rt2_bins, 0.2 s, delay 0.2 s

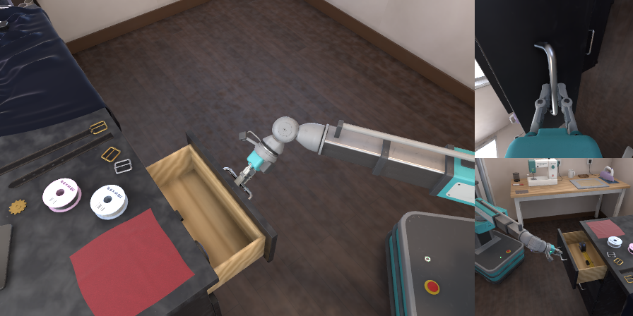R 868 -26 88, 56 57 -60, -42 -43 -80, 9. Camera 773 474 905, 12 -58 -81, -99 -17 -2

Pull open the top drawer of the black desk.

0 109 108 128 128 128 128 255
